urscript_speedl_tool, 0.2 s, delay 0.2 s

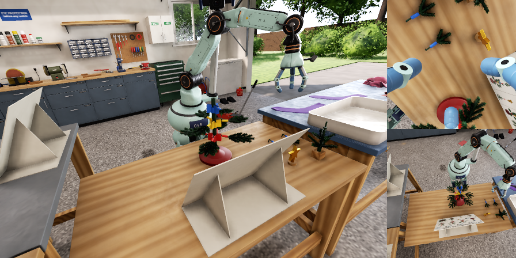R 425 211 797, 5 99 -9, -54 -4 -84, 73, tips 0 -44 146, 39 22 147, -38 22 147. Base. Camera 537, -4 43 90, 100 8 0

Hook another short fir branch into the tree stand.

speedl(in_tool([-0.017, -0.004, 0.265, 0.09, -0.13, -0.08]), a=5)
rq_move(123)
set_thumb([0.000, 0.000, 0.000])
set_index([0.000, 0.000, 0.000])
set_middle([0.000, 0.000, 0.000])
set_base([0.000, 0.000, 0.00])
